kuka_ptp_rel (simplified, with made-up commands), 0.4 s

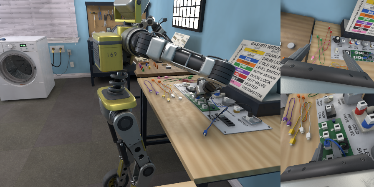R joints 69 51 -99 97 112 -30 -55, 448 -99 51, 15 71 -69, 98 -20 0, 28. L joints 39 77 -18 118 78 -70 16, 482 336 313, 68 -21 -70, -30 -95 0, 110. Torso joints 456. Base. Camera -287 -957 515, 35 85 -39, 92 -38 0

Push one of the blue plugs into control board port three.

R: PTP_REL {A1 -0.21, A2 -0.06, A3 0.06, A4 -0.16, A5 0.04, A6 0.05, A7 -0.20}
R: GRIP(28.0)
